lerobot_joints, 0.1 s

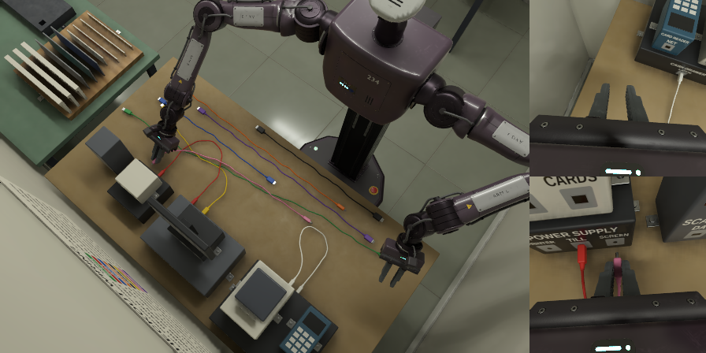R joints 80 63 -129 71 -4 -2 -73, 599 -493 37, 64 -1 -77, -1 -100 0, 11. L joints 40 96 -54 129 -45 -33 -52, 470 391 223, 63 16 -76, 26 -97 1, 23. Torso joints 846. Base. Camera 807 233 1475, -27 -24 -93, -64 77 -1
{"right_j1.pos": 80.0, "right_j2.pos": 63.4, "right_j3.pos": -128.6, "right_j4.pos": 71.3, "right_j5.pos": -4.4, "right_j6.pos": -2.1, "right_j7.pos": -73.1, "right_grip.pos": 10, "left_j1.pos": 40.1, "left_j2.pos": 96.3, "left_j3.pos": -54.3, "left_j4.pos": 128.7, "left_j5.pos": -44.5, "left_j6.pos": -33.2, "left_j7.pos": -52.3, "left_grip.pos": 21, "t1.pos": 846.0, "forward.pos": 0.0, "left.pos": 0.0, "turn_left.pos": 0.0}

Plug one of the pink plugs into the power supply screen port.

{"right_j1.pos": 80.0, "right_j2.pos": 63.4, "right_j3.pos": -128.6, "right_j4.pos": 71.4, "right_j5.pos": -4.4, "right_j6.pos": -2.0, "right_j7.pos": -73.0, "right_grip.pos": 0, "left_j1.pos": 40.1, "left_j2.pos": 96.3, "left_j3.pos": -54.3, "left_j4.pos": 128.7, "left_j5.pos": -44.5, "left_j6.pos": -33.2, "left_j7.pos": -52.3, "left_grip.pos": 21, "t1.pos": 846.0, "forward.pos": 0.0, "left.pos": 0.0, "turn_left.pos": 0.0}
